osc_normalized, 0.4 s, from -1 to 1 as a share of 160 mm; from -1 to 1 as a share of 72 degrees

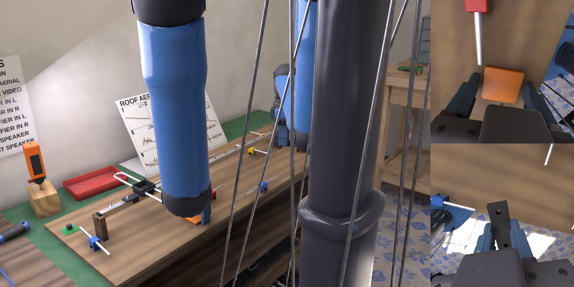R 316 -431 138, 0 0 -100, 44 -90 0, 27. L 340 -34 26, 0 0 -100, -100 1 0, 70. Base. Camera -424 632 666, 66 -65 -38, -72 -70 -4

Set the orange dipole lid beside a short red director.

[0.000, 0.000, 0.000, 0.000, 0.000, 0.000, 0.99, 0.002, -0.001, 0.076, 0.000, 0.000, 0.000, -0.45, 0.000, 0.000, 0.000]
